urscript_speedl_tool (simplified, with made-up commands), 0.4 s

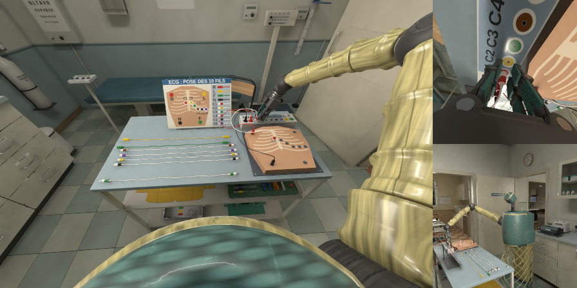R 279 549 753, -38 93 -2, 6 0 -100, 21. Base. Head -8 47. Camera 1456, 0 73 68, 100 0 0

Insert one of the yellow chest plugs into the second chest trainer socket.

speedl(in_tool([-0.012, -0.001, -0.069, 0.00, 0.00, 0.00]), a=5)
rq_move(208)
set_base([0.000, 0.000, 0.000])
set_head([0.00, 0.00])
